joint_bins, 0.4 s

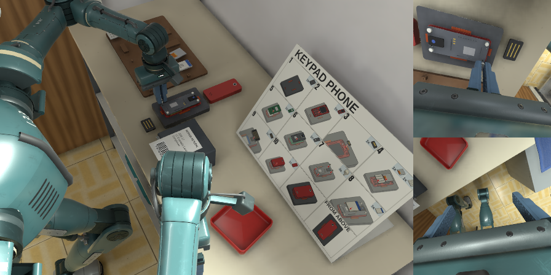R joints 94 45 -63 115 -74 115 -106, 374 -182 220, 0 0 -100, 0 -100 0, 110. L joints 75 72 -74 120 87 -93 -26, 379 310 56, 1 -1 -100, -96 -29 0, 5. Torso joints 255. Base. Camera 348 -430 841, 13 58 -80, 98 -21 0

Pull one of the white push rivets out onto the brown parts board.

128 128 128 128 128 128 128 255 131 131 130 128 132 125 125 0 128 128 128 128
